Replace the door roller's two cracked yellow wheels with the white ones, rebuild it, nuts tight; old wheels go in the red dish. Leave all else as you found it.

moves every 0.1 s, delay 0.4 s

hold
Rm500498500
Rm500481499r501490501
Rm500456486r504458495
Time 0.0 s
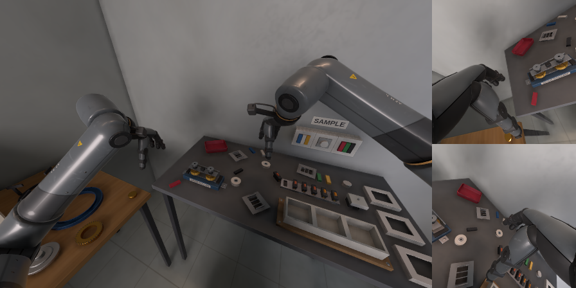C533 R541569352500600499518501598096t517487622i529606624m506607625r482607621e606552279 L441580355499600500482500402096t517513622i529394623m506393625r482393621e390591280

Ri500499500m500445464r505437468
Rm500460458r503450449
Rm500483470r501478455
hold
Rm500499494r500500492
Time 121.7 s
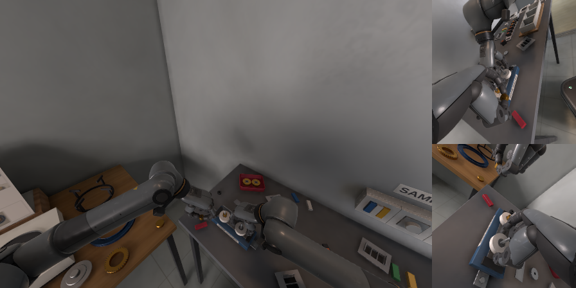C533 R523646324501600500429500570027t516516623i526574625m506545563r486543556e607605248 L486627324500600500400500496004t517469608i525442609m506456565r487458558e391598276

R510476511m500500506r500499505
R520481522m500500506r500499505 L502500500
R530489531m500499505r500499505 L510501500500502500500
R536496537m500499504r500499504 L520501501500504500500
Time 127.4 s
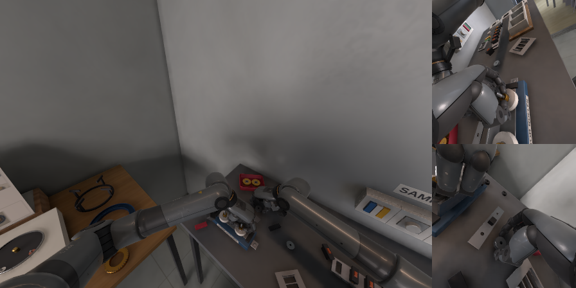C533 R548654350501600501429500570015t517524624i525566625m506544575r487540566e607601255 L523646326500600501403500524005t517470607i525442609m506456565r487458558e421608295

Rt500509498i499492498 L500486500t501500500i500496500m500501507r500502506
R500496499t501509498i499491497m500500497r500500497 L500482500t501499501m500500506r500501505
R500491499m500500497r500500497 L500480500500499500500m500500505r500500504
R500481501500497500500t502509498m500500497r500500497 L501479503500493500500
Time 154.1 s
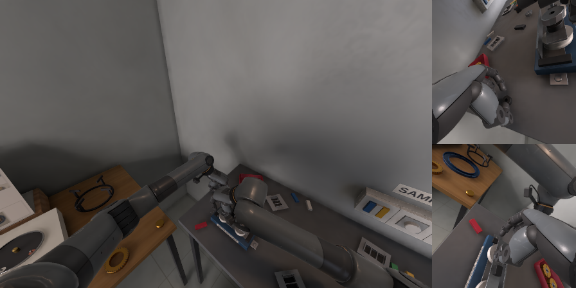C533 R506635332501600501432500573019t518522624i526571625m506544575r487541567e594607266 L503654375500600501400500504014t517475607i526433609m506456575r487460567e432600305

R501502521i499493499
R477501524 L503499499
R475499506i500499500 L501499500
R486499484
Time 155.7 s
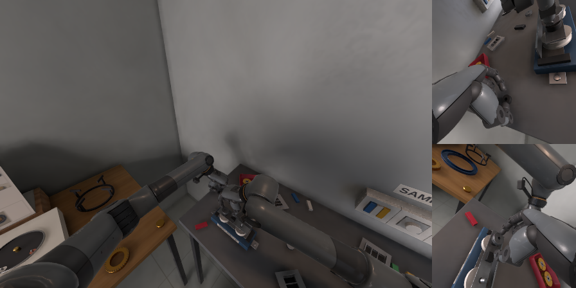C533 R513634337500600501432499573020t517522624i526575625m506544575r487541567e599605263 L503654375500600501400500504014t517475607i526433609m506456575r487460567e432600305

R485500479
R479500481i500501500 L501498498
R498501478t506505500e508502491
R522502476t505506500 L496501501
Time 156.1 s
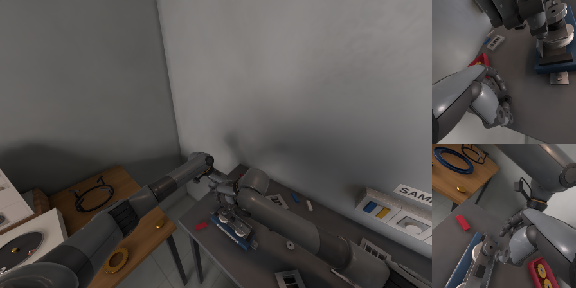C533 R508635340501600501432500573019t512521623i526570625m506544575r487541567e594605267 L503655375500600500400500504014t517475607i526433609m506456575r487460567e432600304

R523501494t501502500
R513499516 L503499499
R515499521t498500500
R522500518i500496499
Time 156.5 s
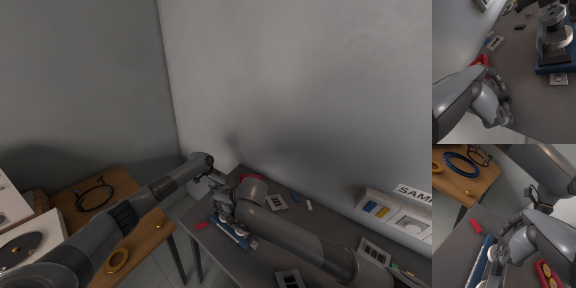C533 R506635332501600501432500573019t517521624i526571625m506544575r487541567e594606266 L503654375500600501400500504014t517475607i526433609m506456575r487460567e432600305

R502502521i499494499
R477501524
R475499506i500499500
R486499484
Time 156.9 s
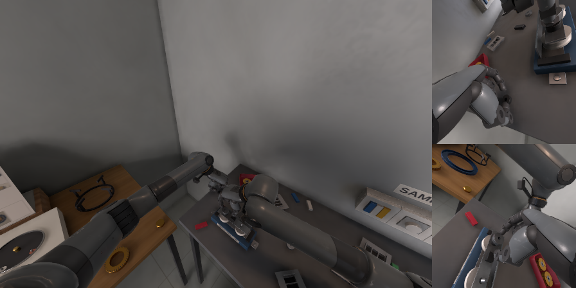C533 R515634337500600501432499573020t517523624i526574625m506544575r487541567e600603263 L503654375500600501400500504014t517475607i526433609m506456575r487460567e432600305

R485500479t501500500i500501500
R480501482t505500500
R499502478t507504500
R522503475t505504500
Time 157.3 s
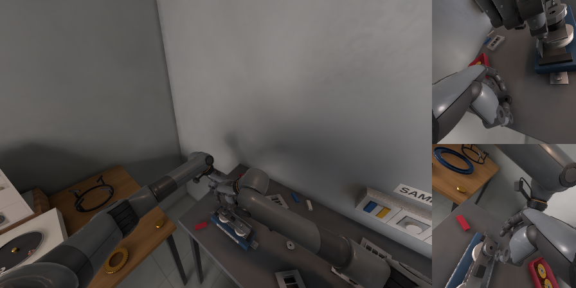C533 R508635341501600501432500573018t514522623i526570625m506544575r487541567e594604269 L503654375500600500400500504014t517475607i526433609m506456575r487460567e431600305

R523500494t501502500
R513499515
R515499521t499500500
R521502517
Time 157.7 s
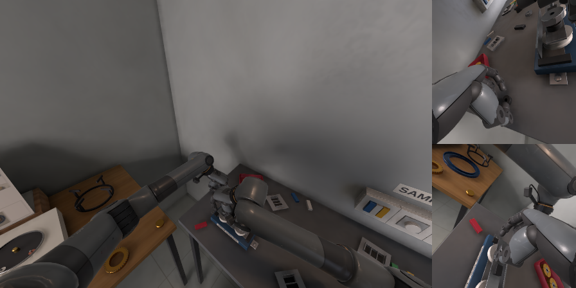C533 R506635332501600501432500573019t517521624i526570625m506544575r487541567e594606266 L503654375500600501400500504014t517475607i526433609m506456575r487460567e432600305

R501504521499501499500
R476503525i500498500
R475499507
R487499484500499500500
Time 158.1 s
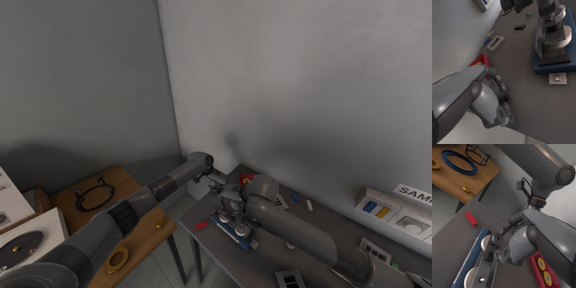C533 R513634337500600501432499573019t518522624i526572625m506544575r487541567e599604264 L503654375500600501400500504014t517475607i526433609m506456575r487460567e431600305

R484499477500495500500t501500500
R478501481500491500500t504500500i500501500
R494503487500486500500t505500500
R513504493500482500500
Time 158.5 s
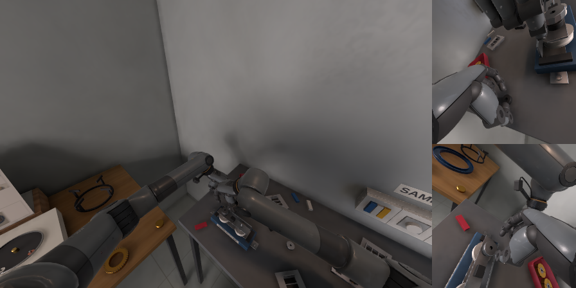C534 R508634340501600500432500573018t513522623i526570625m506544575r487541567e594604268 L503655375500600500400500504014t517475607i526433609m506456575r487460567e432600304

R518505502500481501500
R511506508500482501500t500501500
R504503507500489500500t499500500
R500501503500496500500
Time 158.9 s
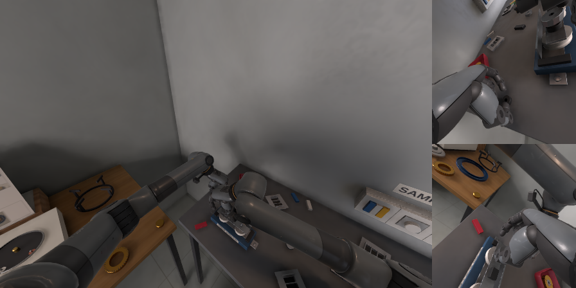C533 R504635335501600501421500561019t517521623i526571625m506544575r487541567e594604269 L503654375500600501400500504014t517475607i526433609m506456575r487460567e431600305

hold
hold
hold
hold
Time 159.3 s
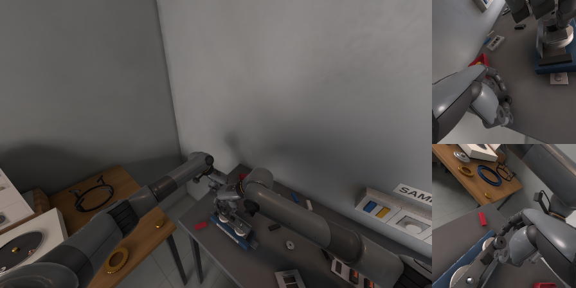C533 R508637337500600501410500543019t517522623i526571625m506544575r487541567e598599270 L502654375500600501400500504014t517475607i526433609m506456575r487460567e431600305

R500500499
R500500499
hold
hold
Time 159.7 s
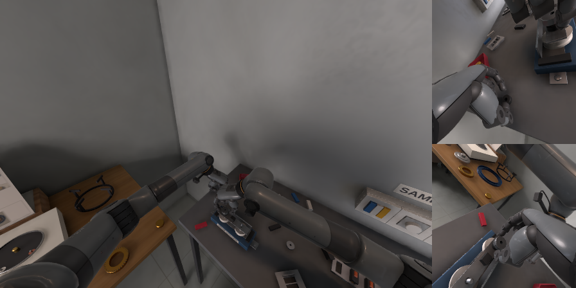C533 R508637337500600501410500544019t517522623i526571625m506544575r487541567e597599270 L502654375500600501400500504014t517475607i526433609m506456575r487460567e431600305

Rt500504500i500496500
hold
R500500500i500496500
Rt500503500i500495500
Rt500499500i500499500
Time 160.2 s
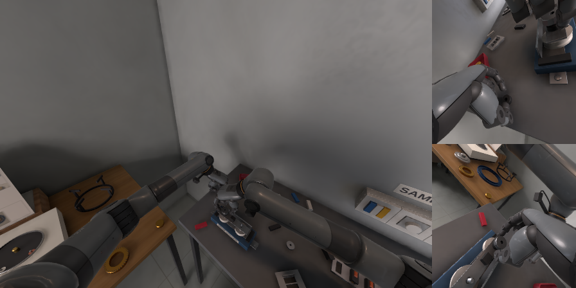C533 R508637337500600501410500544019t517522623i526571625m506544575r487541567e598599269 L502654375500600501400500504014t517475607i526433609m506456575r487460567e431600305

Rt501511498i499489497m500500499r500500499
Rt502523493i498477491m500500497r500500497
Rt503532488i497470486
R501500500500508500500m500500497r500500497
R501500500500523500500t506531488i498469486m500500497r500500497
R502500500500534500500t508527490i498472487m500500497r500500497
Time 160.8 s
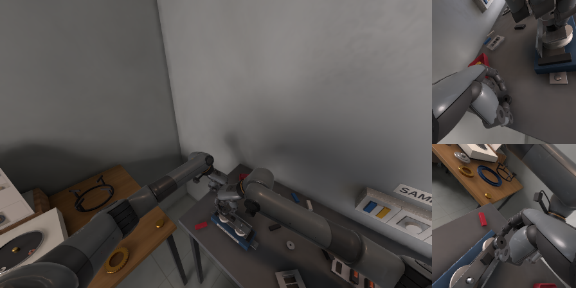C533 R508637337500600501410500544012t517526623i525565625m506544574r487541566e598599269 L502654375500600501400500504014t517475607i526433609m506456575r487460567e431600305

R502500499500538500500t509524492i498475490m500500497r500500497
R502500499500538500500t509517495i499481493m500500497r500500497
R502500499500538500500t509521494i498478492m500500497
R501500499500530500500t510524492i498474489m500500497r500501498
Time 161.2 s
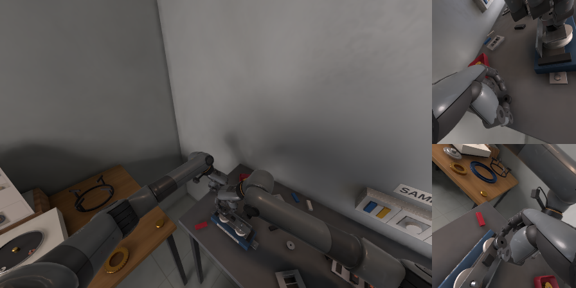C533 R508637337500600501418500557008t512529622i525564624m506544571r487541563e598602267 L502654375500600501400500504014t517475607i526433609m506456575r487460567e431600305

R499500497500514500500t510527490i498472487m500500497r500501498
Rt510529488i497470485
Rt511528489m500501498r500501499
Rm500501499
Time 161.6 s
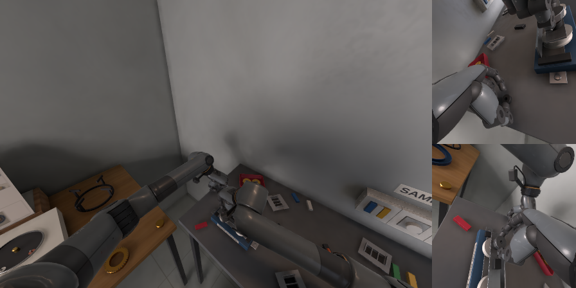C533 R509637336501600500462500592008t513529622i525564624m506544567r487541559e591611263 L502654375500600501400500504014t517475607i526433609m506456575r487460567e431600305

R497500497500506500500
R497500496500518500500
R497500495499519500500
R497500496499510500500t509526489i498471486
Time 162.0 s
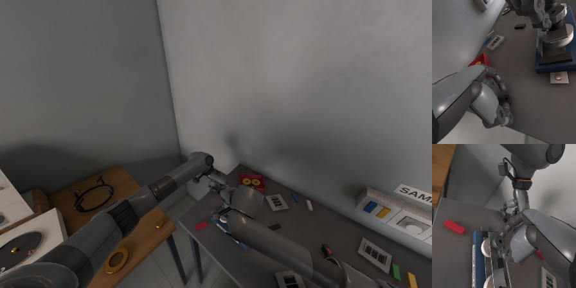C533 R510637336501600501474500597006t512532622i525563624m506545564r487542557e589612263 L502654375500600501400500504014t517475607i526433609m506456575r487460567e431600305

hold
hold
R490499494t508519492i498473487 L497498499
R498499497500500499500t504508498i498474487 B500500500
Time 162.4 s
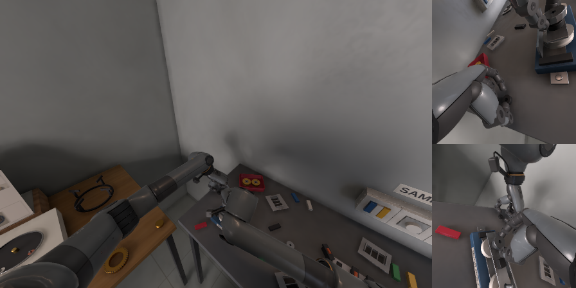C533 R510637336501600501493499600004t511533621i525563624m506545563r486542557e584615263 L502654375500600500400500504014t517475607i526433609m506456575r487460567e431600305

Ri498474487
Rt503508497i498474487
Rt503509495i498474486
Rt504510495 L501499498
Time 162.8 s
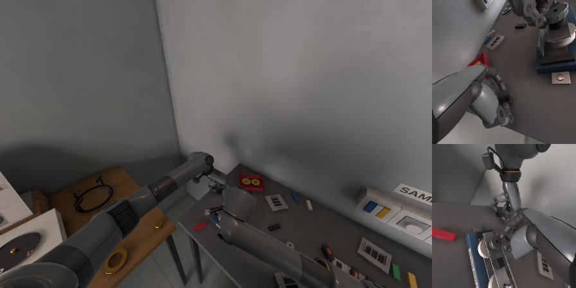C534 R511637337501600501497499600000t516553614i524556622m506545563r486542557e583615263 L502655375499600500400499504014t517475607i526433609m506456575r487460567e430600304

Rt503504498i498480489m500499502r500500501
Rt502487505i500498498m500498504r500499505 L500498497
Rt500470506i501516502m500497508r500500507
Rt500466506i502520503m500500506r500498508
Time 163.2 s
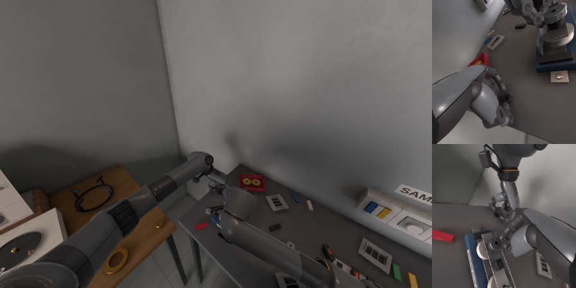C534 R511637337502600501498499600000t516554616i524553623m506545563r486542557e584615263 L502654375500600500400500504014t517475607i526433609m506456575r487460567e431600304

Rt501465505i502519503m500500506r500499505 L499499499
Rt503466505i501508501m500501505r500499503
Rt502485502i500501500
Rt500490501
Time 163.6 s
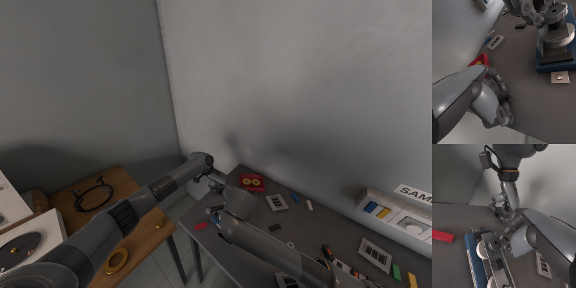C533 R512637337502600501498499600000t516547618i524557623m506543568r487542561e584615263 L502654375500600500400500504014t517475607i526433609m506456575r487460567e431600305

Rt499505500i500498499
Rt499509500
Rt499509500
Rt500506500
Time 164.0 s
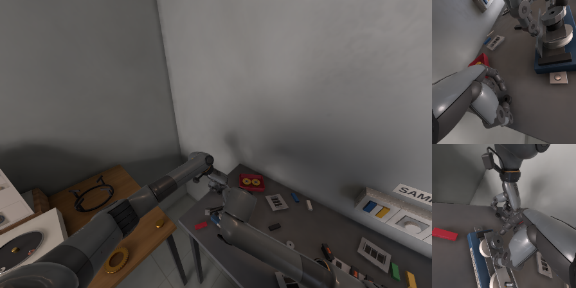C533 R511637337502600501497499600030t518512623i526574626m506543575r487540567e584615264 L503654375500600501400500504014t517475607i526433609m506456575r487460567e432600305

Rt500505500
L500500500
Rt500501500
R497500499499493501500t499500500
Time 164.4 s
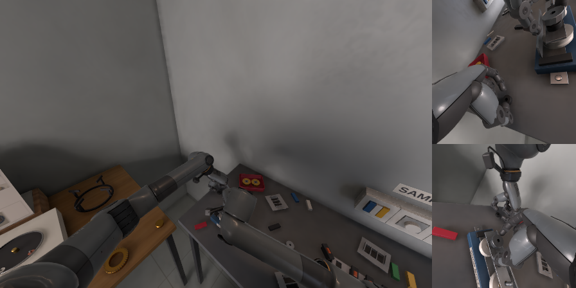C533 R511637337502600501497499600023t517518623i526572625m506544575r487540567e584615264 L502654375500600501400500504014t517475607i526433609m506456575r487460567e431600305

R493500498499485501500
R494499499500481500500t500499500
R496499500500481500500t500499500
R498499501500481500500
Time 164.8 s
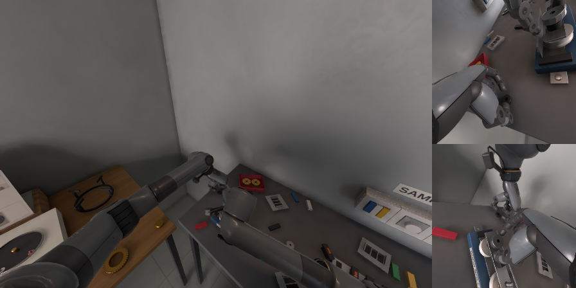C533 R511637337501600501495499600020t517522623i526572625m506544575r487540567e584615263 L502654375500600501400500504014t517475607i526433609m506456575r487460567e431600305

R499500501500481500500
R499500501500487501500
hold
hold
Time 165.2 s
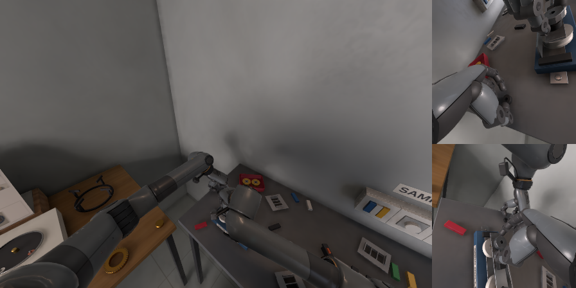C533 R509637336501600500472500596020t517521623i526572625m506544575r487540567e588613264 L502654375500600501400500504014t517475607i526433609m506456575r487460567e431600305

R500500500500500500500
hold
hold
R501500499
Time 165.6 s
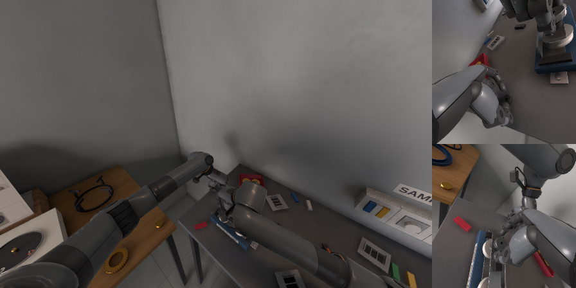C533 R508637337500600500454500589020t517521623i526572625m506544575r487540567e591610264 L502654375500600501400500504014t517475607i526433609m506456575r487460567e431600305

R502501498
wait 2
Rt500500501i500499500
Rt500504500i500495500
Rt500504500
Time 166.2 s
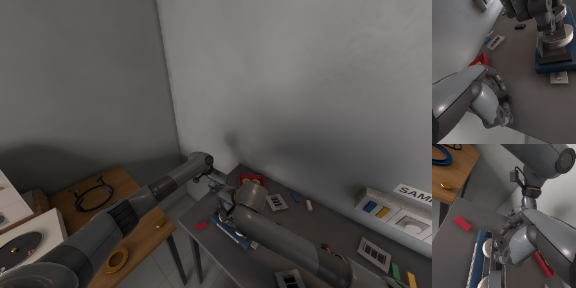C533 R509637336500600500454500589020t517522623i526572625m506544575r487540567e591610263 L502654375500600501400500504014t517475607i526433609m506456575r487460567e431600305

Rt500505500i500495500
Rt500504500i500495500
Rt500501500i500498500
Rt501515496i499484495m500500498r500500498
Rt503529489i498472487m500500497r500500497
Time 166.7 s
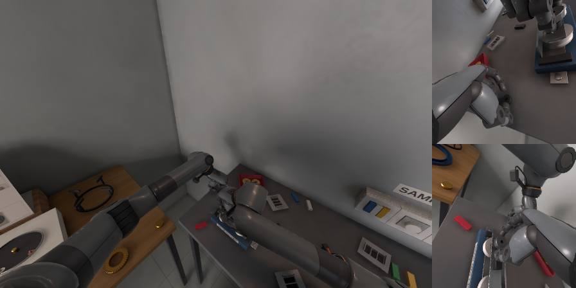C533 R509637336500600500454500589015t517524624i525568625m506544575r487540567e591610263 L502654375500600501400500504014t517475607i526433609m506456575r487460567e431600305

Rt504537484i497465482m500500497r500500497
R500500499500506500500m500500497r500500497
R500499499500515500500t505536484i497465482m500500497r500500497
R501499499500520500500m500500497r500500497
R502499500500520500500t509535485m500500497r500500497
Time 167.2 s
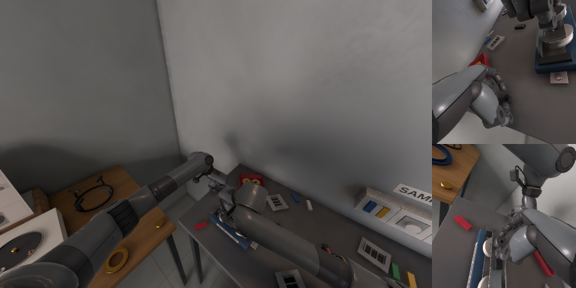C533 R509637336500600500454500589010t517528623i525565625m506544573r487540564e591610263 L502654375500600501400500504014t517475607i526433609m506456575r487460567e431600305

R502499500500514499500
R502499500500506499500t512534485m500500497r500501497
hold
Rm500500497
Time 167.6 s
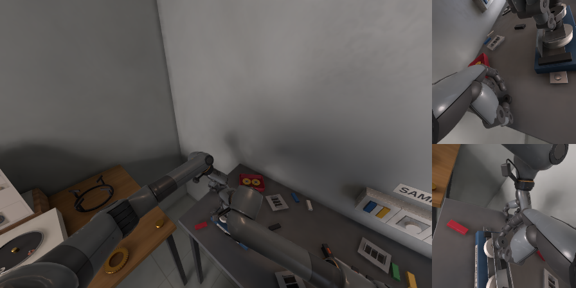C533 R509637336500600500479500598007t511530622i525564624m506544569r487540560e587614263 L502654375500600501400500504014t517475607i526433609m506456575r487460567e431600305

Rt513535485m500501498r500501499
R501499499500508500500
R502499499500519500500e487504503
R501499499500517500500
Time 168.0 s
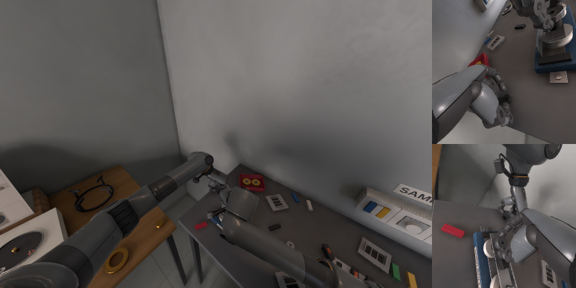C533 R509637336501600500484500599007t511530622i525563624m506544565r487541557e585615263 L502654375500600501400500504014t517475607i526433609m506456575r487460567e431600305

R501499499
Rt515535484m500500499r500501500
hold
Lt500501500i500499500
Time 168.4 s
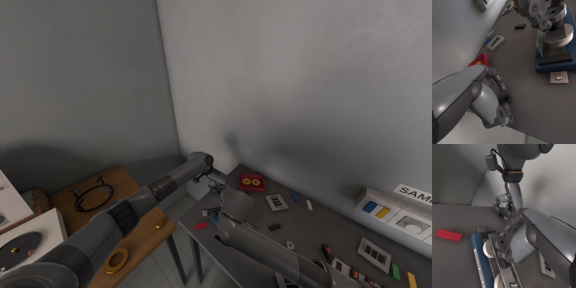C533 R509637336500600500503500600007t511530622i525563624m506545564r487542557e581616264 L502654375500600501400500504014t517475607i526433609m506456575r487460567e431600305

R501499499500501499500 L500500499i500498500
L500501499
Rt516535484 L500503500
L501505500
L501505500
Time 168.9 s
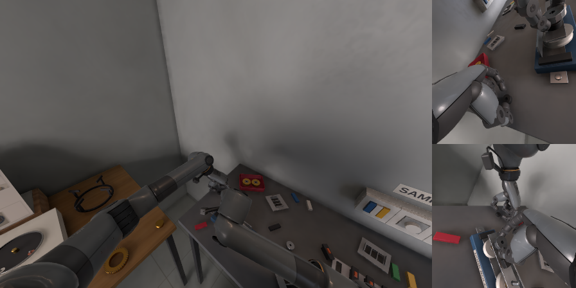C533 R509637336501600500504500600007t511530622i525563624m506545563r486543557e581616264 L502655375500600501400500504015t517475607i526433609m506456575r487460567e431600305

L500505499
Rt517535483i498465481 L500505499
L500504499
R500500499500500500500 L500499499
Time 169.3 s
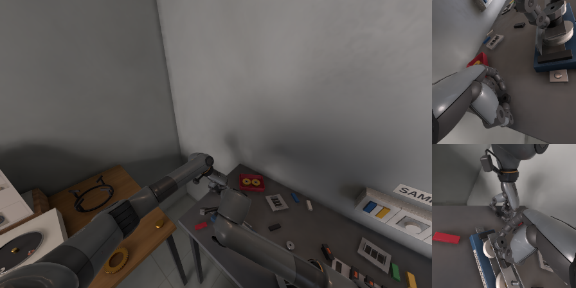C533 R509637336501600501504499600007t511530622i525563624m506545563r486543557e581616264 L502656375500600500400500504016t517476607i526431609m506456575r487460567e432600305

L500499500
hold
hold
hold
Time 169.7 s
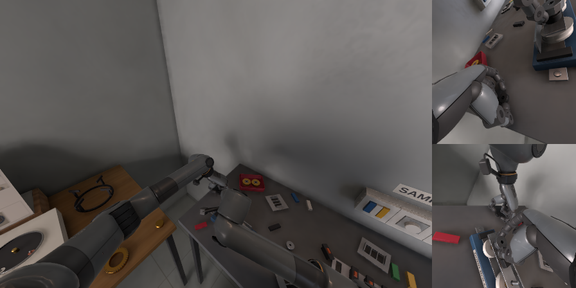C533 R509637336501600501504499600008t512530623i525563624m506545563r486543557e581616264 L502658375500600501400500504016t517476607i526431609m506456575r487460567e432601305

Rt518536483i498465481
Lt500498500i500502500
Lt500495500i500505500
hold
Li500505500
Li500505500
Lt500503500i500501500
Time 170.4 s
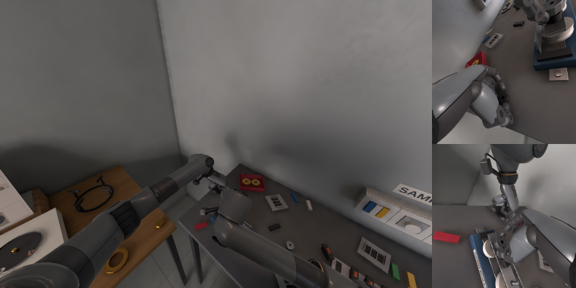C533 R509637336501600501503499600008t514529623i525564624m506545563r486543557e581616264 L502657375500600501400500504014t517475607i526432609m506456575r487460567e432601305

Lt500501500i500501499m500500499r500500499
Lt501498499i500502498m500500497r500500497
hold
Lt500497499i500504499m500500497r500500497
Lm500500497r500500497
